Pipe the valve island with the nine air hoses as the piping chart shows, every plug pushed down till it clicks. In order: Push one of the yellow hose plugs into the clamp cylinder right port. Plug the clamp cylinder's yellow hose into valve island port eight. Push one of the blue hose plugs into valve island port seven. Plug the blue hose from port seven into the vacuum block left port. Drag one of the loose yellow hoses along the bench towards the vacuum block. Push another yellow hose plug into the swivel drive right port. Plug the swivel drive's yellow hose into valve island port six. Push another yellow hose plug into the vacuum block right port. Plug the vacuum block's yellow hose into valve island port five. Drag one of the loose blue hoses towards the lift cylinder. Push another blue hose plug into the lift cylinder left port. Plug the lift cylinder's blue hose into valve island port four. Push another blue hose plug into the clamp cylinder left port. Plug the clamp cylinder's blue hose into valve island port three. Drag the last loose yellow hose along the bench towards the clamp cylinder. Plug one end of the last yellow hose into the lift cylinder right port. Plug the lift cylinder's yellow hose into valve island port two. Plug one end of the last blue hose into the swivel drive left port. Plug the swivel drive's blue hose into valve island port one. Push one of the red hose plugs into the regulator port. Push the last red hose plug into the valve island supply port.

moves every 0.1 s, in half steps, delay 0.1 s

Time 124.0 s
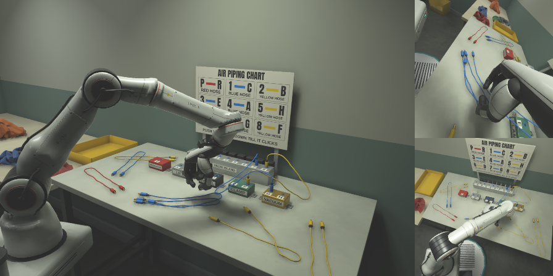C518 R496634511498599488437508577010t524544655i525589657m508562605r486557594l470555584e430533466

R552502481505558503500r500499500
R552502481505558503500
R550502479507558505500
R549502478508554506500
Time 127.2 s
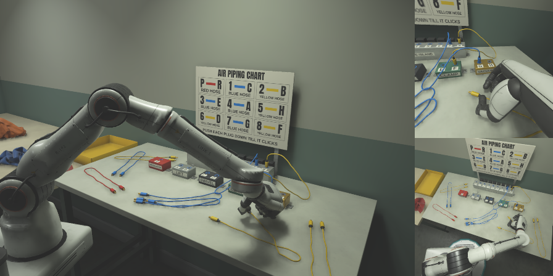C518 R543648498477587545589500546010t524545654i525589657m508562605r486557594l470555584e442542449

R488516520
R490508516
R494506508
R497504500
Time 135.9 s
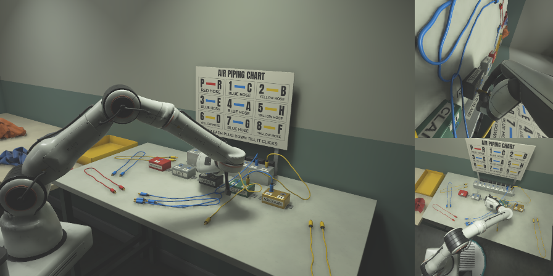C518 R514636561534548581407505536000t526552654i526579657m509564589r485561579l469560572e441545470

R498510501
R498514501
R499516498
R497516497
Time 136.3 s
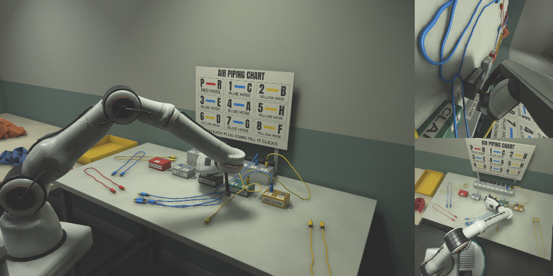C518 R514637561534548581407505536000t526552654i526579657m509564589r485561579l469560572e441546470

R497514497
R498510494
R498512494
R496512493
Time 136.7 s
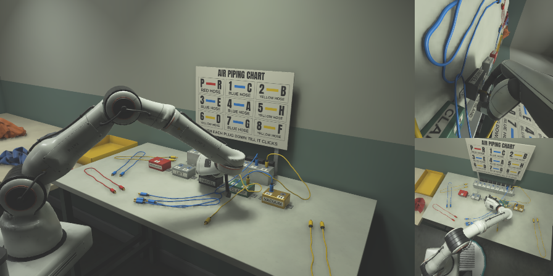C518 R514638561534547581407505536000t525552654i526579657m509564589r485561579l469560572e442546470

R496514493
hold
R498516494t502515492
hold
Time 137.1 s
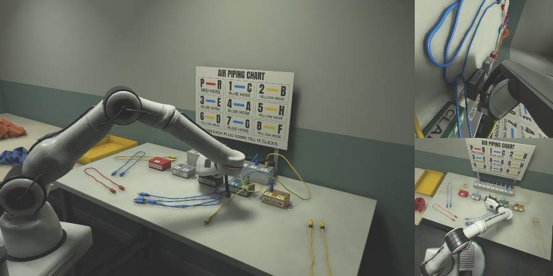C518 R514638560534547581407505536000t524552654i526579657m509564589r485561579l469560572e442546470

hold
hold
R497506497t502508497i502491496
R496500498t501500500i500499500
Rt500499500i500501500
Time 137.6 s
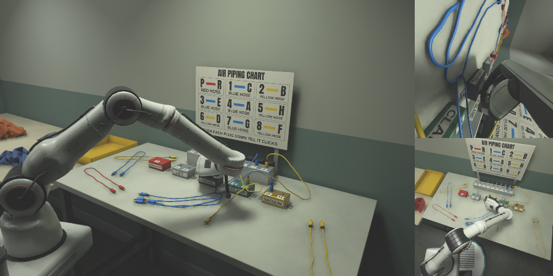C518 R514639560534548581407505536000t522552654i526580658m509564589r485561579l469560572e442546470

Rt500498500i499502500
R499498498t500498500i500503500
R497494497t500497500i500503500
R494488489t501493500i499508499m500498506r500498505l501498505
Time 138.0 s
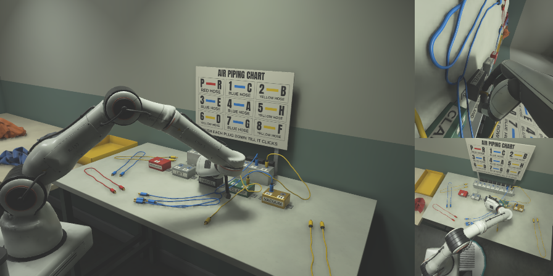C518 R514639560534548581407505536002t522550654i525582658m509564589r485561579l469560572e442546470

R489482480t502495500i499506499m500497510l500498504
R486470473m500498511r500497510l501497508
R483460470m500500509r500499506l501499505
R486458473m500500503r500500505l501500504
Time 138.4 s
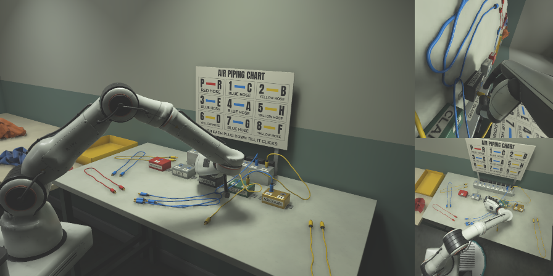C518 R513636556534548581407505536009t524544654i525589657m509561599r485559585l469557577e439543468

R491462479m500500503r500500503l501500502
R494476489m500501503r500500503l500500502
Rl500500502
Rr500499502l500500502
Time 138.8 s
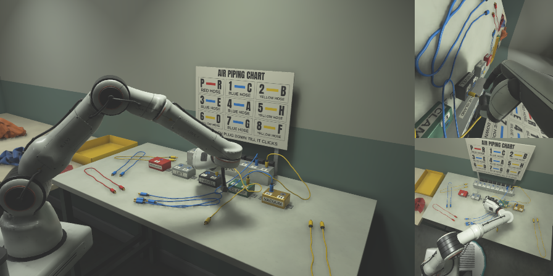C518 R511628552534548581407505536010t524544654i525589657m509562604r486558592l469556582e435538465

hold
R499498498l501499501
R499498493497504503500r500500501l501499501
R499498486495508509500
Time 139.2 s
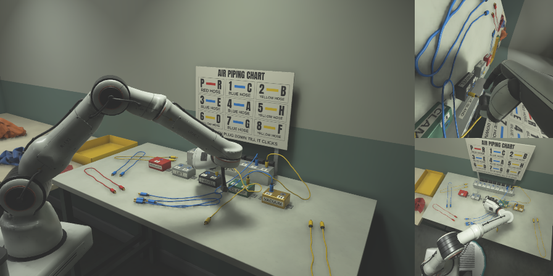C518 R511628552534548581407505536010t524544654i525589657m509562605r486557593l469556584e435538465

R500498472491514518500
R500500459486520527500
R502500449482526535500
R504500445480530539500
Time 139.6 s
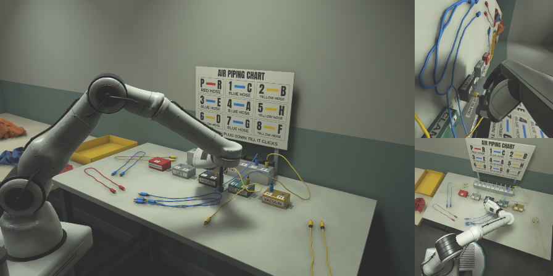C518 R511629546535558574411496546010t524544654i525589657m509562605r486557594l470555584e434536463

R504502442480532539500
R506504441480532539500
R507502442482534541500
R509502441482536541500
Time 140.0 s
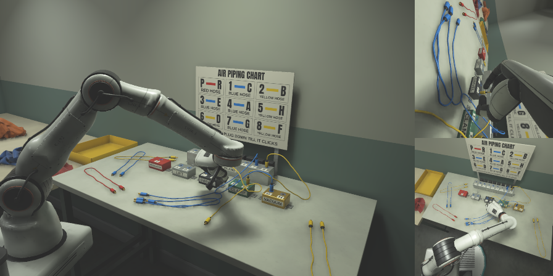C518 R512631531529579554431478569010t524544654i525589657m509562605r486557594l470555584e432534458

R506504441483536540500
R507506442485536538500
R509506441485538538500
R509504441485540538500
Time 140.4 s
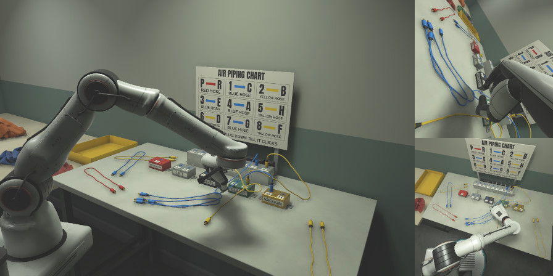C518 R513633519516591539457471585010t524544654i525589657m509562605r486557594l470555584e432533455

R507506440486540540500
R509506438486542540500
R509508438488544539500
R507508440490544539500
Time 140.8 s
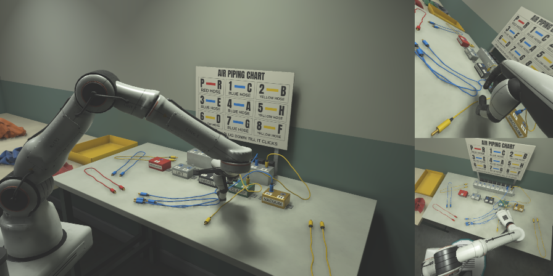C518 R515635504495596526499474596010t524544654i525589657m509562605r486557594l470555584e433533449

R509508438490544539500
R510510437490544539500
R509508438492544538500
R509508441492542535500
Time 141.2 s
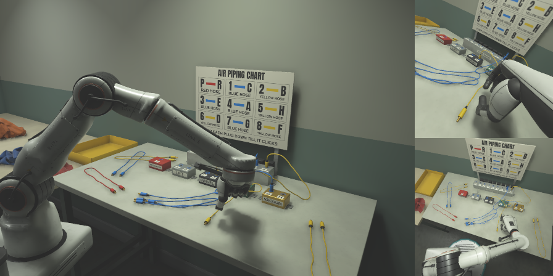C518 R516637492477594525533483593010t524544654i525589657m509562605r486557594l470555584e434534446

R506510454493534526500
R503514469495524519500
R502522483497514513500
R501528494498504507500
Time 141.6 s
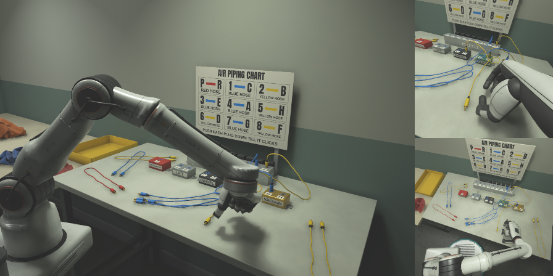C518 R517640481463588530560498580010t524544654i525589657m509562605r486557594l470555584e436536441

R499524498498500504500
R498516501
R498506501
hold
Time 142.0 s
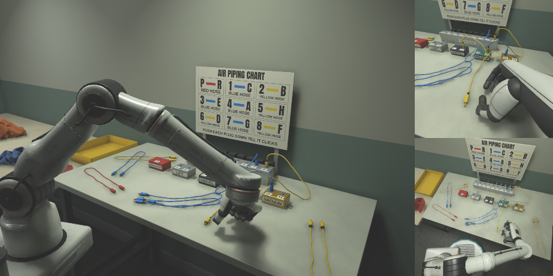C518 R517645481460587530560500580010t524544654i525589657m509562605r486557594l470555584e438538441

hold
hold
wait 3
B499496500
B495484500
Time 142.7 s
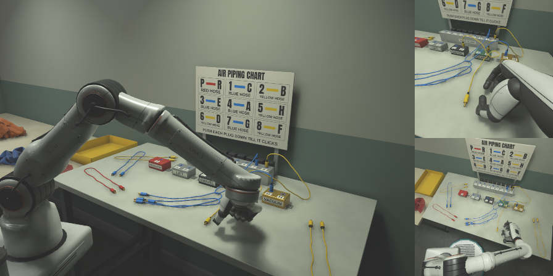C518 R517645481460587530560500580010t524544654i525589657m509562605r486557594l470555584e438538441

B489469500
B486459500
B486460500
B489469500
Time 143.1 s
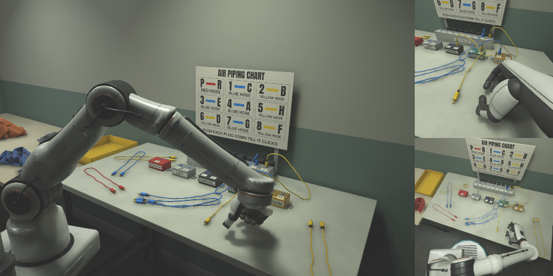C518 R527645475461587529560500580010t524544654i525589657m509562605r486557594l470555584e448538435

R494498502 B495485500
hold
hold
hold
